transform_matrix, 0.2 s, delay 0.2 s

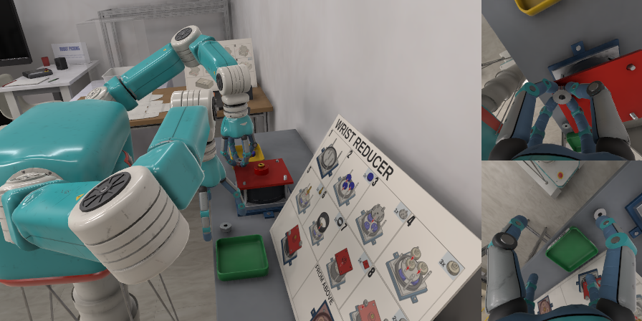R 337 -210 110, -1 1 -100, 100 -4 -1, 121, tips 0 -67 123, 67 0 123, 0 67 123, -67 0 124. L 429 50 93, -1 0 -100, 93 37 -1, 20, tips 0 17 122, 16 0 122, 0 -17 122, -18 0 123. Base. Camera 363 -820 510, 7 90 -43, 99 -11 -8
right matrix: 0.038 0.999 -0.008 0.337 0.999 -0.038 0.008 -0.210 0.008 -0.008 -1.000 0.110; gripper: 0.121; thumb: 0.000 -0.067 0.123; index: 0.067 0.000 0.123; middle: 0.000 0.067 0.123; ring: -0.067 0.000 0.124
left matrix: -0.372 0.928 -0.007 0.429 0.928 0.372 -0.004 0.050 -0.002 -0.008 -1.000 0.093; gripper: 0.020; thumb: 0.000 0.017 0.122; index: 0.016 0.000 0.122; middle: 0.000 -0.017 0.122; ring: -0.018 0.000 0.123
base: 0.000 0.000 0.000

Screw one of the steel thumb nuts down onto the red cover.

left matrix: 0.558 0.830 -0.001 0.428 0.830 -0.558 0.003 0.050 0.002 -0.002 -1.000 0.094; gripper: 0.005; thumb: 0.000 -0.008 0.106; index: -0.017 0.000 0.096; middle: 0.000 0.017 0.096; ring: 0.018 0.000 0.095
